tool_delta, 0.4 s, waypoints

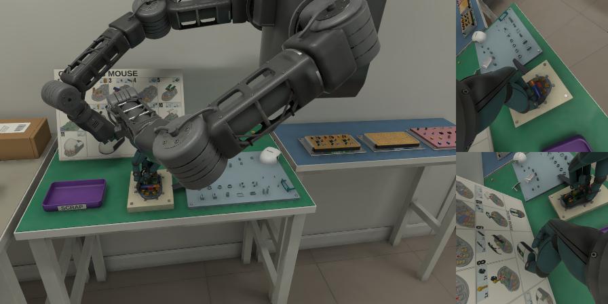R -368 489 947, -21 60 77, 80 56 -22, 5, tips 17 33 106, 18 62 108, 6 43 74, -10 40 66. L -223 541 766, -39 92 -6, -89 -40 -21, 0, tips 15 -39 124, 16 -52 126, 6 -44 69, -10 -41 61. Base. Camera 587, 2 50 87, 100 -5 0

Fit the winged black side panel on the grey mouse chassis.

R500500500500500500501t500500500i500500500m500500500r500500499 L500497506t501495498i501506498m500500500r500500501
